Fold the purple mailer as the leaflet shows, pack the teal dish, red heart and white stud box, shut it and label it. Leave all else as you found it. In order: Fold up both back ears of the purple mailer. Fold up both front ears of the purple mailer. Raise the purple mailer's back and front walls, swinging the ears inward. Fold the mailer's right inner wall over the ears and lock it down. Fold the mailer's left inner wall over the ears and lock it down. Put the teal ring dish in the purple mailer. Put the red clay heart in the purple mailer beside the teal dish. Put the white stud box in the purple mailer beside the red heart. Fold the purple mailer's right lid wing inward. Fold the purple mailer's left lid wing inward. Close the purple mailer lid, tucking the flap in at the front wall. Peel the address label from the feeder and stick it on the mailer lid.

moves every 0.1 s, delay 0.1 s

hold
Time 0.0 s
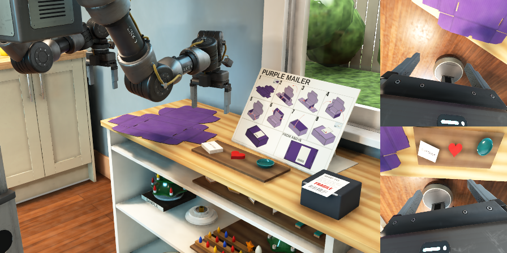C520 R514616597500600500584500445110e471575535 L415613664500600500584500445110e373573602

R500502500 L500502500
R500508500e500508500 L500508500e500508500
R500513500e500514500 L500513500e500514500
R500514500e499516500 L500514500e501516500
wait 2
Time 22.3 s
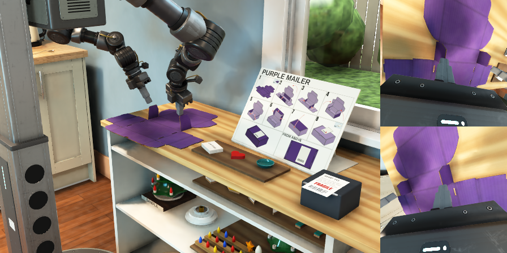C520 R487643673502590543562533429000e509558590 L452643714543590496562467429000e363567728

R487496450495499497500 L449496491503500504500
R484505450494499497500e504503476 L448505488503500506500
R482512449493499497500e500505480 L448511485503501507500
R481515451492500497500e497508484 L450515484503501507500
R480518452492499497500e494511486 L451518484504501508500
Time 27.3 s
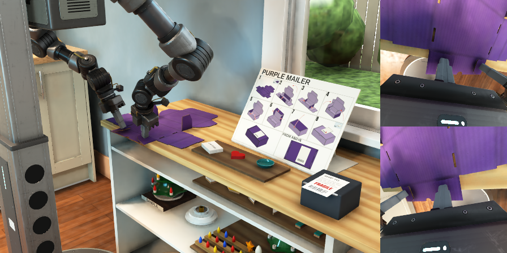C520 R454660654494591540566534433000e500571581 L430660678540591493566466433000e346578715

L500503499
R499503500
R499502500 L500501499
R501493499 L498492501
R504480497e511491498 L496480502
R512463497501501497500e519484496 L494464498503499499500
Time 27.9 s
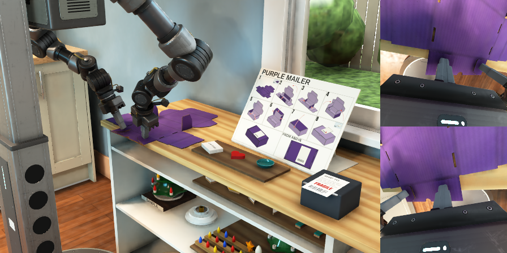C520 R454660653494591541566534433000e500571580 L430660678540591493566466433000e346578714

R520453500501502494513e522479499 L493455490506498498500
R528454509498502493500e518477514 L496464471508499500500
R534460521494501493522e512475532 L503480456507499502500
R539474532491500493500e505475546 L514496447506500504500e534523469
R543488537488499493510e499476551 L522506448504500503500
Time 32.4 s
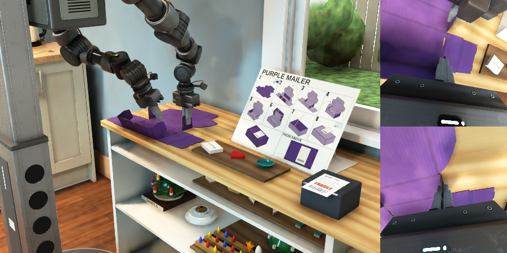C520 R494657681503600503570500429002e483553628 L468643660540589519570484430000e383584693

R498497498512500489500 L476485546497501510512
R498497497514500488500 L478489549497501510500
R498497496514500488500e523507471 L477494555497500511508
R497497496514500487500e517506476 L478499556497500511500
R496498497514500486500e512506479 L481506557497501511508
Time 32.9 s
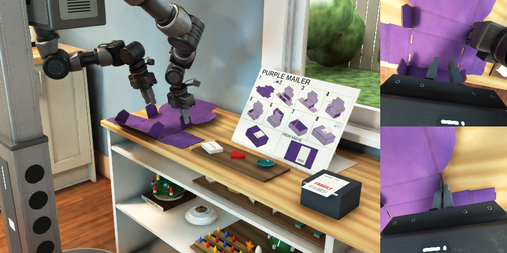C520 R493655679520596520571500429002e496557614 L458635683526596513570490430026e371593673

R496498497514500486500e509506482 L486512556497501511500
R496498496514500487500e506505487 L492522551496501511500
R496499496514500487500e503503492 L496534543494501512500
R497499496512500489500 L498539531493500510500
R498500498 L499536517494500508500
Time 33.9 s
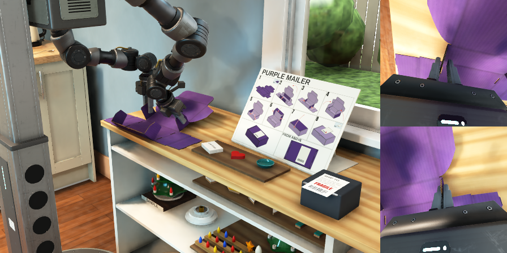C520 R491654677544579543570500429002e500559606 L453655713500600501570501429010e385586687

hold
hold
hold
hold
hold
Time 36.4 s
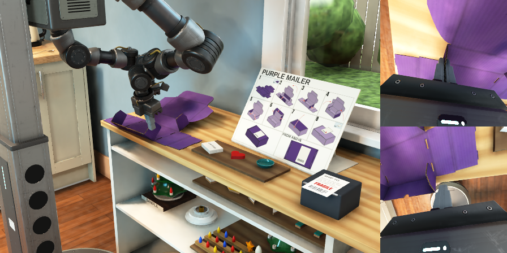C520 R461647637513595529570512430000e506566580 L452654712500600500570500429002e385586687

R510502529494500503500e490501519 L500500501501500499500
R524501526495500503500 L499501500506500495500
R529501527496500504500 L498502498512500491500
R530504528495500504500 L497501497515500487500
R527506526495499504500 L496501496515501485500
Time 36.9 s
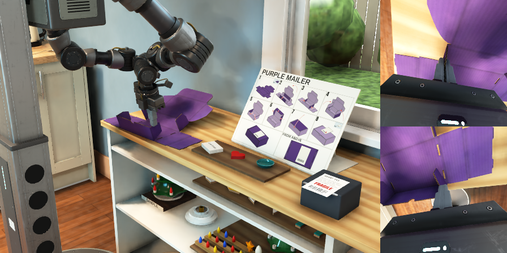C520 R464647651507598520570509429000e501567592 L452654712506600507571501429002e379588687

R518506518 L496502495514501485500
R510503510499500501500 L496503494514501486500
L496505494514501487500
L496506493514501487500e485482539
L495508493514502487500
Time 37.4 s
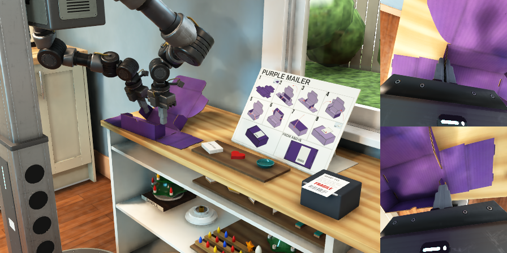C520 R472648658503599515570508429000e501564597 L450654710530590531571500430002e359586701

L495509494513502487500
L495510495513501488500
L495511496513500488500
L496512497513500488500
R501500501 L497512498512501489500e513511478
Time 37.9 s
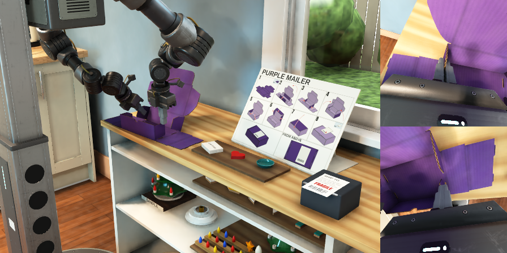C520 R472648658504599516570509429000e501564596 L448654708550570550571500430003e363581710

R501491501 L498511500508501494500e509508484
R505483500501500501500 L500509501
R519484493505500504500 L501508502500500501500
R535493483510501508500e533490444
R545502475514501510500
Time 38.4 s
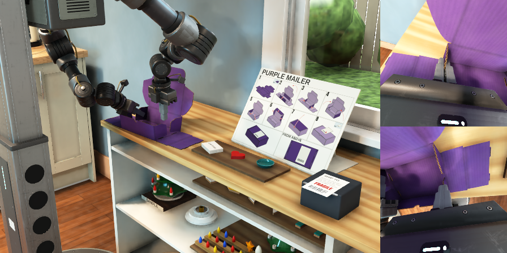C520 R474644657502598518570512430000e505562593 L447655707558558557570499429002e366583705

R548507474516501511500
R546512475516501510500
R545515477515502510500
R544519476515501510500
R541519477515501509500e500497463
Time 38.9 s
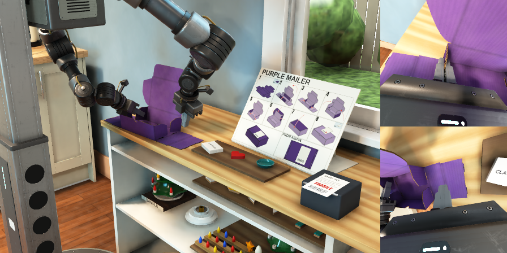C520 R494647644487590541564539434000e514559560 L447655707558558557571500429002e366583705

R529514483510501506500e499498478
hold
hold
hold
R500501501500500500500
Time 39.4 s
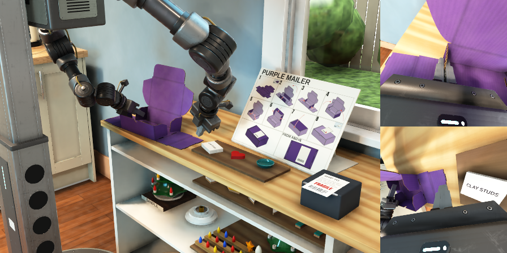C520 R505652637481582553560553440000e513558550 L447655707558558557571500429002e366583705

hold
hold
R500509501499500501500 L501508503499500499500
R499518500 L500508503497500497500
R497523498498499502500 L500508503496500496500
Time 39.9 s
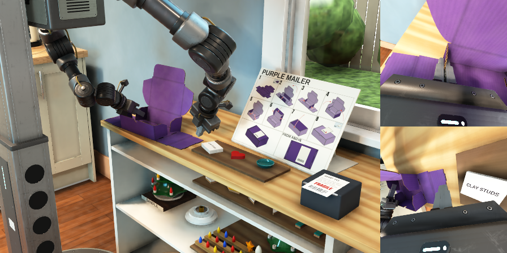C520 R505653637481582553560553440000e513559550 L447655707558558557571499429002e366583705

R497522499 L500508503496500496500
R492515506 L501508503497500497500
R488506513499500500500 L501508503499501499500
R490496515499500499500 L502508502501501502500
R495489511499501498500 L502508501504500504500
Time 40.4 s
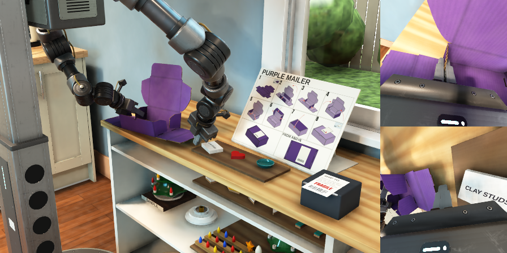C520 R502661638479583552559553440000e510563555 L446655707561558554570492430002e363583706

R497480511501501498500 L503508501505500505500
R494472515502501498500 L503508501504500504500
R489465522502502498500e509490500 L502508502502500502500
R483462528502502498500
R477467534502502498500
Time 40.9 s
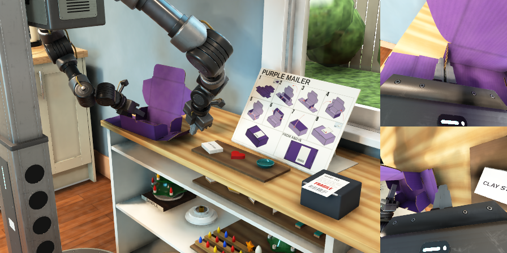C520 R499651643483583553560551439000e512561554 L447655707558558558571499430002e365584705

R474475538503502498500
R473483538503502498500
R474490535502502498500
R479496528e492508522
R484500522501501499516e494506519
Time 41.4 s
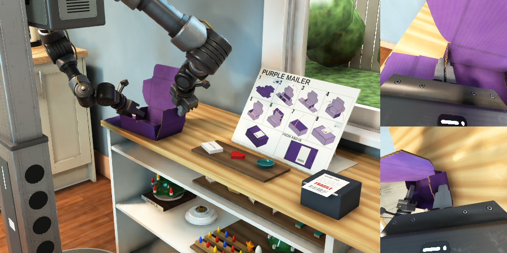C520 R487639660488582556560551439000e511563563 L447655707558558558571500430002e365584704

R490502515497501495500
R494502510493501491536
R496503508490501488500
R495506507489500487526 L502508502501501501500
R496509506489501485500
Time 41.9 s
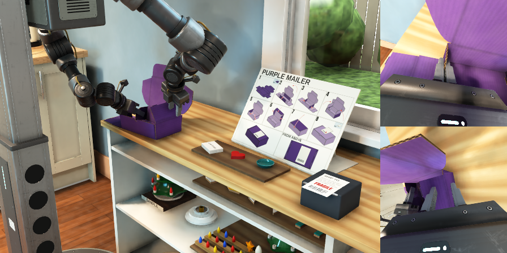C520 R482639666497586550564540434036e509564574 L446655707558558557571499430002e365584705

R496510506490501484509
R496513506491501484500
R496514506492501485500
R497516505494501486500
R498517503496500488500
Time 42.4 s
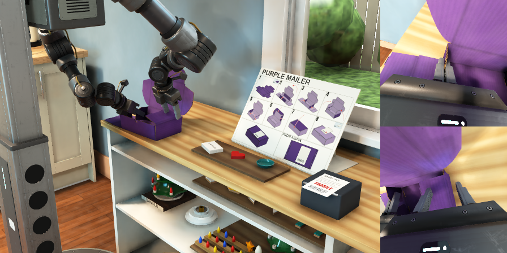C520 R480644668520591536569512429058e501567589 L447655707558558558571500430002e365584705

R499519502498500491500e491501514
R500521501501500492494e495498512
R501523501503500493500
R503524499504500494483
R505522498504500496500
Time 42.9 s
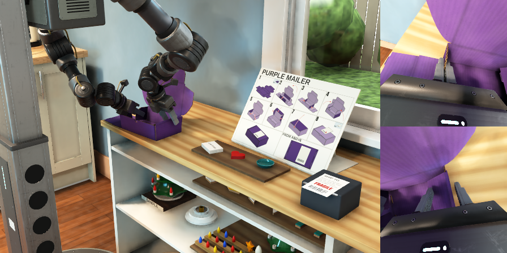C520 R479652670535587535570500428052e497568596 L447655707558558558571500429002e365584704

R507522495502500497495
R508521493
R509519493498500499490 L502507502
R510514492497500499473
R510510492497500500490
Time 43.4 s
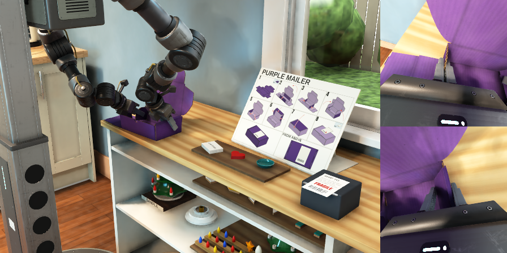C520 R479657669539583540570502428035e497567598 L446655707558558557571499429002e365584704

R508507493497500499490
R507506494497501499490 L502507502
R508507494497501498490
R507507495497501499490
R507507495497501498490
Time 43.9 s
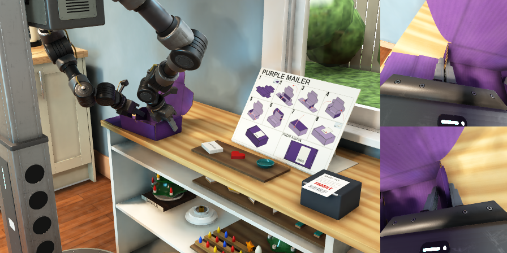C520 R480658669537584540570503429027e498567597 L447656706558558557571499429002e365584705

R507507495497501498490
hold
R506506496498501499490
R506506496498501499490
R505505496498501498490
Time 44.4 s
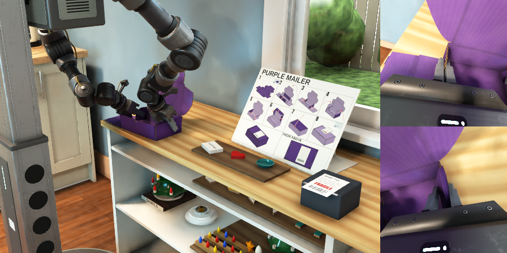C520 R480658668537584540571502429024e498567597 L447656706558559557570499429002e365584705

R505505497498501498490
R505505497498501499490
hold
hold
R503504499500501497500 L502506503
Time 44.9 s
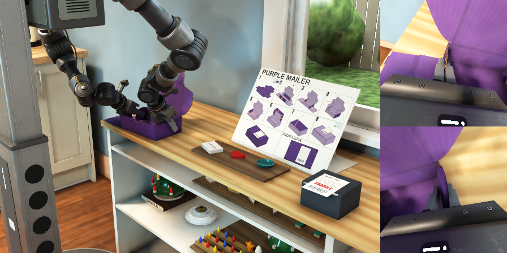C520 R480658668537584540571502429021e498567597 L446656706558559557570499429002e365583705

R503504500501501496513
R502504500
hold
hold
hold
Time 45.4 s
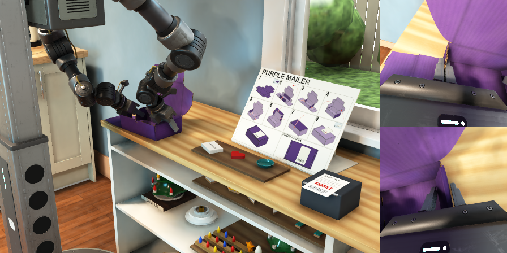C520 R480658668540582541571502429034e497567598 L447656706557559556570499429002e365583705

R504506498497501500500
R503507499496501502478
R504505498
R506503496498500501466e503498499
hold
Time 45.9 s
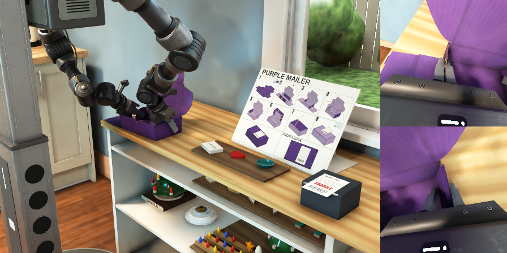C520 R480659668538584539570501428027e496568597 L447656706557559556570499429002e365583705

hold
R503501499
hold
hold
hold
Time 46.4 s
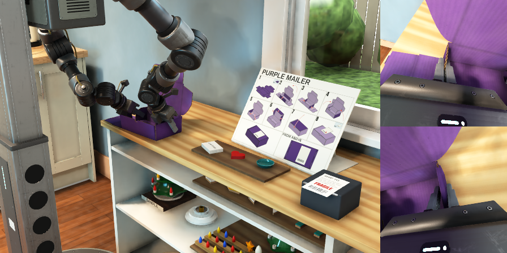C520 R481659667538584539570502429016e498567597 L446656706557560556570499429002e365583705

hold
hold
hold
hold
R501504504503499496506
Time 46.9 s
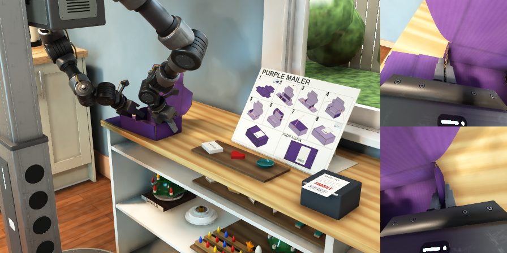C520 R481659667538584538571500429009e498567597 L446656706557560556570500429002e365583705

R501506505506498494500
R501509505506498494500
R501512504
R501513503501500499506
R501514502500500499510
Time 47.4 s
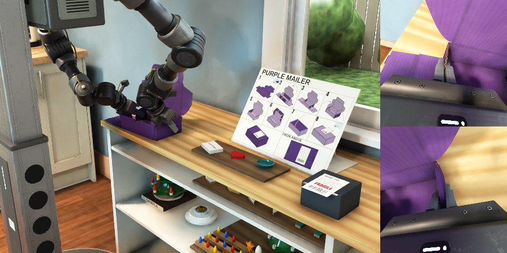C520 R482660667542579544572500431011e497566599 L446656706557560556570500429002e365583705

R501514502500500499505
hold
R502513503
R503514503
R503514503
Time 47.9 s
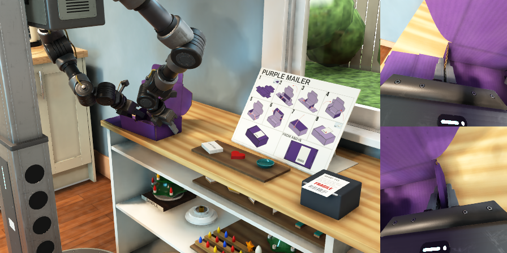C520 R481661667540580544573501431017e497566599 L446656706557560556570500429002e365583705

R503513503
R503508503
R503503503
R503503503
R503503503502501497500
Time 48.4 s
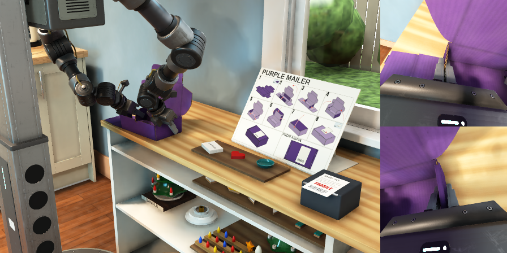C520 R481660667540581543573501431017e497566599 L446656706557560556570500429002e365583705

hold
hold
hold
R503503502498501501500
R503500501495501503483
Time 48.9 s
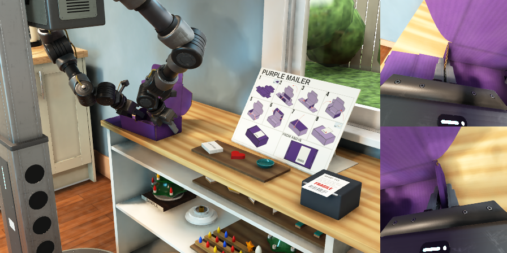C520 R481660668541580544573501431017e498566599 L446656706557560556570500429002e365583705

hold
R503500501
hold
hold
hold
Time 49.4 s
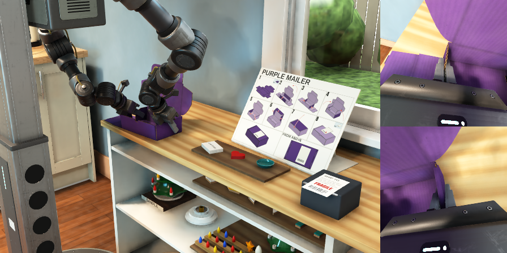C520 R482660668539583540572500431009e498567597 L446656706556561556571500429002e365583705

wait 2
R500502502503500498506 L502504504
R499504502505500496500
R499506502505500495500
R499509502503500497500
R499511501
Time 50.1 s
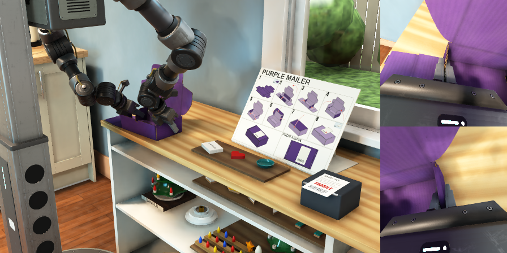C520 R482660668541580543572500431009e497566598 L446656706556561556571500429002e365583705

R499513501501500499510
R499513501501500499507
hold
R500512501
R500513501e491503509
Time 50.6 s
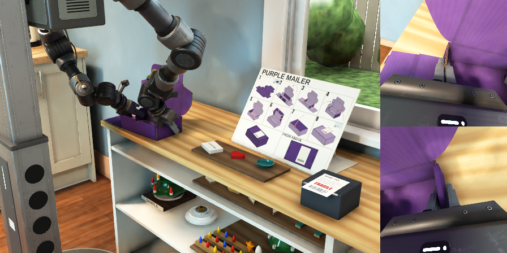C520 R482661668540581543572501431017e497567598 L446656706557560556571500429002e365583705

hold
hold
R501507501
R501502501
R501502501
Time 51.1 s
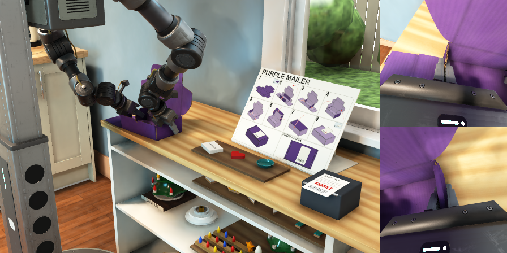C520 R482661668539581543572502431016e498566599 L446656706557560556571500429002e365583705

hold
hold
L503504504
hold
R500506500
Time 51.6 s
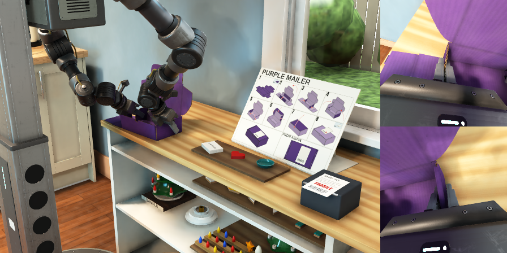C520 R482660668540580544572501431016e498566599 L446656706556561556571500429002e365583705

R500510500
R500513500
R500514500 L502504504
R500515500
R500516500
R501516500
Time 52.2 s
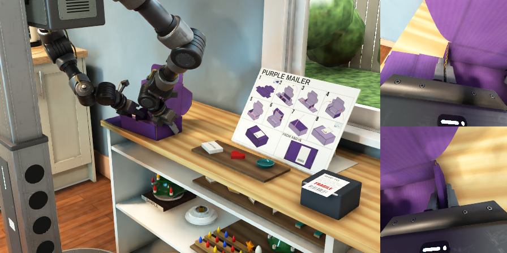C520 R482661668540581543572502431016e497566599 L446656706557561556571500429002e365583705

R501516501
hold
hold
hold
hold
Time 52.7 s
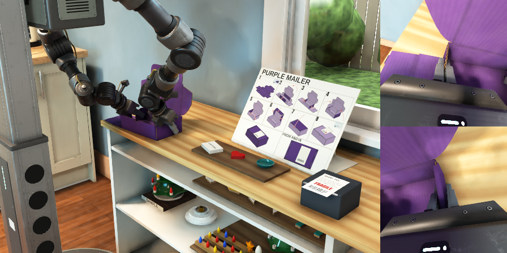C520 R482661668539581543572502431016e497567598 L446656706557561556571500429002e365583705

hold
hold
hold
hold
hold
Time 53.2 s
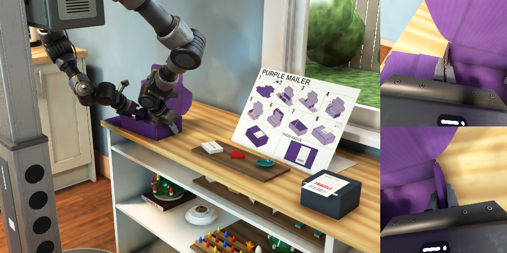C520 R482661668539581543573502431016e497567598 L446656706557561556571500429002e365583705

hold
R501505500500501497500
R502496500498501499484e502498500
R502494501
hold
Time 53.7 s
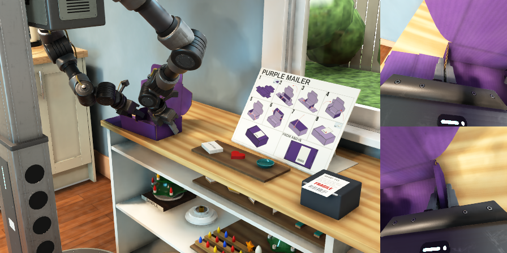C520 R481661668538583541573501431016e498567598 L446656706556561556570500429002e365583705

R501498501 L502504503
R501499501501500499500 L503504503
hold
hold
hold
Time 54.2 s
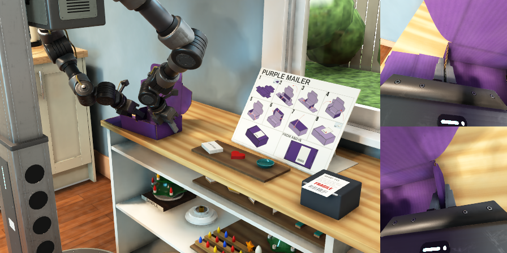C520 R482660668539583540572499431009e498566598 L446656706557561556571499429002e365583705

R500502501504500498506
R500504502505500496500
R500507502505500496500
R500510502 L502505504
R500513502
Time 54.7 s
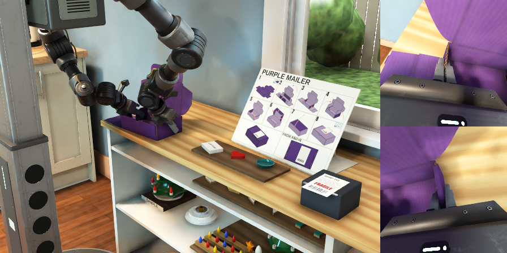C520 R482660668541581543572500431009e498566599 L446656706557561556570500429002e365583705

R500515502
R500516501
R499517501
hold
hold
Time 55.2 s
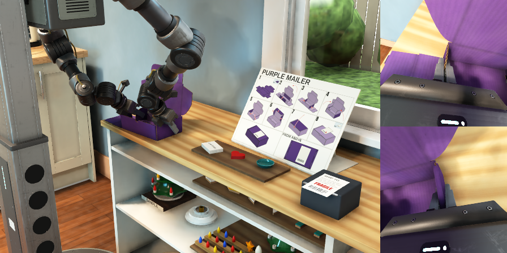C520 R482661668541580543572500431009e497566599 L446656706556561556570500429002e365583705

hold
hold
hold
hold
R500512501
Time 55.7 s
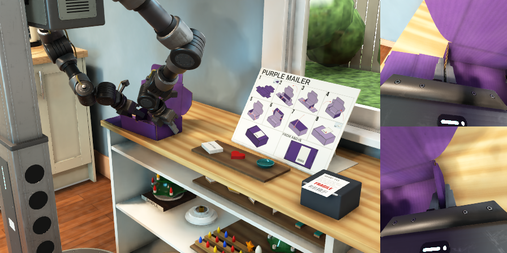C520 R482661668541580543572500430009e497567599 L446656706557561556570500429002e365583705

R501509500
R501510500
R501513500
R501516500
R502518500
